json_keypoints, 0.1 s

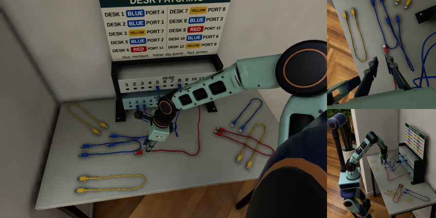R 394 313 108, -1 32 -95, 100 5 0, 27. Base. Camera -2 252 820, 64 -1 -77, 1 -100 2
{"arm": {"points": [395.9, 274.5, 221.6, 370.9, 312.0, 108.0, 417.8, 314.2, 108.1]}, "base": [0.0, 0.0, 0.000]}

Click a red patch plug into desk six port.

{"arm": {"points": [417.6, 298.5, 200.3, 389.6, 332.3, 86.2, 436.0, 339.5, 86.6]}, "base": [-0.1, 0.0, 0.000]}
